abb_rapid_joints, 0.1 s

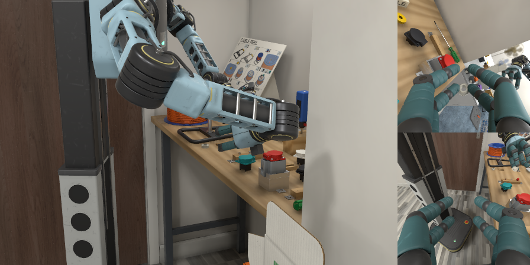R joints 37 70 -63 102 -45 83 161, 300 -190 225, -48 77 -41, 85 53 0, 32, tips 19 -24 131, 19 24 131, -19 24 131, -19 -24 131. L joints 39 82 -92 127 -117 -14 -44, 370 143 195, 54 -76 -36, -22 -54 81, 11, tips 19 14 131, 19 -14 131, -19 -14 131, -19 14 131. Torso joints 828. Base. Camera 293 -1351 575, -6 96 -28, 100 6 -1
T_ROB_R: MoveAbsJ [36.9,69.9,-63.5,101.6,-45.0,82.6,161.5], vmax, fine, tool0;
T_ROB_R: g_MoveTo 31.9;
T_ROB_R: Set_thumb [18.5,-23.9,131.1];
T_ROB_R: Set_index [18.6,24.2,131.2];
T_ROB_R: Set_middle [-18.6,23.8,130.9];
T_ROB_R: Set_ring [-18.6,-23.8,131.1];
T_ROB_L: MoveAbsJ [39.1,82.5,-92.5,127.1,-117.1,-14.3,-43.9], vmax, fine, tool0;
T_ROB_L: g_MoveTo 11.4;
T_ROB_L: Set_thumb [18.7,14.0,131.3];
T_ROB_L: Set_index [18.6,-13.6,131.2];
T_ROB_L: Set_middle [-18.6,-14.2,131.0];
T_ROB_L: Set_ring [-18.6,14.1,130.9];
Set_torso [827.8];
Set_base [0.0,0.0,0.0];

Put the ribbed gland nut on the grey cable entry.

T_ROB_R: MoveAbsJ [28.9,70.8,-62.0,104.3,-32.5,65.7,158.8], vmax, fine, tool0;
T_ROB_R: g_MoveTo 33.6;
T_ROB_R: Set_thumb [18.5,-24.5,131.2];
T_ROB_R: Set_index [18.6,25.3,131.5];
T_ROB_R: Set_middle [-18.6,25.3,131.2];
T_ROB_R: Set_ring [-18.6,-24.9,131.4];
T_ROB_L: MoveAbsJ [33.1,71.6,-88.5,126.2,-97.0,-18.6,-56.6], vmax, fine, tool0;
T_ROB_L: g_MoveTo 11.9;
T_ROB_L: Set_thumb [18.8,13.4,131.0];
T_ROB_L: Set_index [18.6,-13.2,131.0];
T_ROB_L: Set_middle [-18.6,-11.2,131.0];
T_ROB_L: Set_ring [-18.6,12.7,130.7];
Set_base [0.0,0.1,0.0];
